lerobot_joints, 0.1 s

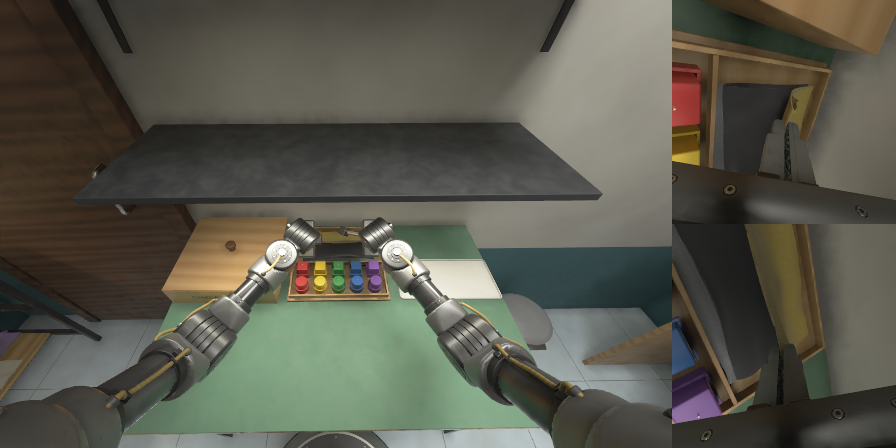R joints 33 3 -34 75 -3 -69 -54, 689 -102 861, 60 1 -80, 80 1 60, 2. L joints 34 3 -38 74 -2 -70 -50, 686 88 860, 60 0 -80, 80 1 60, 2. Torso joints 818. Base. Head 0 46. Camera 131 0 1515, 70 0 -72, 0 -100 0
{"right_j1.pos": 32.9, "right_j2.pos": 3.2, "right_j3.pos": -34.1, "right_j4.pos": 74.6, "right_j5.pos": -2.7, "right_j6.pos": -69.0, "right_j7.pos": -53.9, "right_grip.pos": 2, "left_j1.pos": 34.2, "left_j2.pos": 2.9, "left_j3.pos": -37.9, "left_j4.pos": 73.8, "left_j5.pos": -1.5, "left_j6.pos": -70.0, "left_j7.pos": -50.1, "left_grip.pos": 2, "t1.pos": 818.0, "forward.pos": 0.0, "left.pos": 0.0, "turn_left.pos": 0.0, "pan.pos": 0.0, "tilt.pos": 45.9}

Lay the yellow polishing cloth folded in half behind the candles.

{"right_j1.pos": 31.8, "right_j2.pos": 2.6, "right_j3.pos": -33.0, "right_j4.pos": 74.2, "right_j5.pos": -3.9, "right_j6.pos": -70.4, "right_j7.pos": -54.0, "right_grip.pos": 4, "left_j1.pos": 32.9, "left_j2.pos": 2.3, "left_j3.pos": -36.5, "left_j4.pos": 73.4, "left_j5.pos": -2.8, "left_j6.pos": -71.1, "left_j7.pos": -50.4, "left_grip.pos": 4, "t1.pos": 818.0, "forward.pos": 0.0, "left.pos": 0.0, "turn_left.pos": 0.0, "pan.pos": 0.0, "tilt.pos": 45.9}
